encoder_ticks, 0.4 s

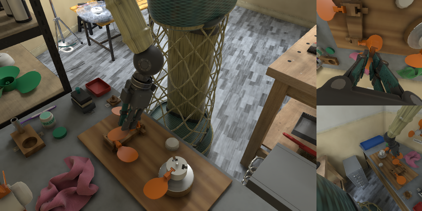R joints 119 -13 36 101 -86 -44 132, 685 132 187, 34 -19 -92, 46 89 -1, 13. Torso joints 830. Base. Camera 1075 486 775, -61 -37 -70, -50 86 -1
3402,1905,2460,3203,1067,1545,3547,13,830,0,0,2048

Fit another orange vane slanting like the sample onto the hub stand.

3376,1920,2497,3195,901,1659,3227,8,830,0,0,2048
